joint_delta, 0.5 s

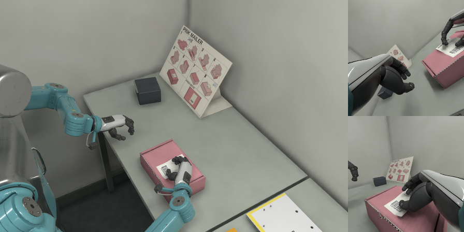R joints 36 24 -26 80 99 -44 -17, 566 -75 94, -5 85 -52, 88 28 38, 27, tips 10 28 123, 21 69 126, 4 70 126. L joints 60 34 -75 135 -1 -103 79, 472 113 142, 41 3 -91, -91 -6 -41, 20, tips 15 -29 124, 21 -64 125, 4 -65 125. Torso joints 294. Base. Camera 180 -758 1037, 37 65 -66, 87 -50 0

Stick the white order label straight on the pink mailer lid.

R504529503545489494553512t502489503i500500500m500500500 L501498500500500498500500t500500500i500501500m500500500 B500500500
